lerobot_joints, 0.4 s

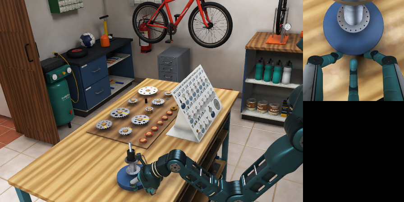R joints -40 26 105 -3 -75 156, 517 309 13, 43 -4 -90, -53 -82 -21, 42, tips 0 -40 152, 34 20 152, 7 -4 137. Torso joints 556. Base. Camera -206 807 849, 71 -55 -45, -64 -77 -7
{"j1.pos": -40.4, "j2.pos": 25.9, "j3.pos": 105.3, "j4.pos": -3.0, "j5.pos": -75.2, "j6.pos": 156.3, "grip.pos": 28, "thumb_x.pos": 0.0, "thumb_y.pos": -40.3, "thumb_z.pos": 152.0, "index_x.pos": 34.0, "index_y.pos": 19.6, "index_z.pos": 152.1, "middle_x.pos": 7.3, "middle_y.pos": -4.2, "middle_z.pos": 137.2, "t1.pos": 555.7, "forward.pos": 0.0, "left.pos": 0.0, "turn_left.pos": 0.0}

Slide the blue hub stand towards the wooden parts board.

{"j1.pos": -35.1, "j2.pos": 31.3, "j3.pos": 94.7, "j4.pos": 1.1, "j5.pos": -69.5, "j6.pos": 152.2, "grip.pos": 29, "thumb_x.pos": 0.0, "thumb_y.pos": -40.1, "thumb_z.pos": 152.2, "index_x.pos": 35.2, "index_y.pos": 19.9, "index_z.pos": 153.0, "middle_x.pos": 6.6, "middle_y.pos": -3.6, "middle_z.pos": 137.6, "t1.pos": 555.6, "forward.pos": 0.0, "left.pos": 0.0, "turn_left.pos": 0.0}
